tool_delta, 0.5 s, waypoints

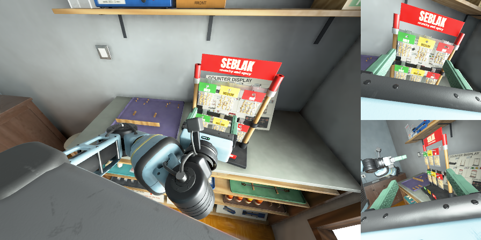R 459 292 95, -70 -18 69, 70 1 71, 101. L 93 237 278, 37 -1 93, 93 -3 -37, 100. Base. Head 21 42. Camera 585, 0 67 74, 100 0 0

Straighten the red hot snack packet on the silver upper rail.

done
